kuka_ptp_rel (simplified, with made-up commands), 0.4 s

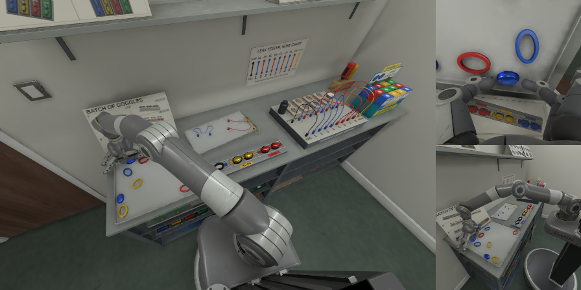R joints -39 66 6 47 -24 77 -88, 611 513 840, -3 6 -100, -31 95 7, 51, tips 0 -38 160, 30 124 157, 0 36 162, -30 125 157. Torso joints 731. Base. Camera 13 139 1594, 61 -15 -78, -24 -97 0

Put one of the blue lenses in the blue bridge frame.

PTP_REL {A1 0.06, A2 0.28, A3 0.07, A4 0.31, A5 0.17, A6 -0.73, A7 0.25}
GRIP(51.1)
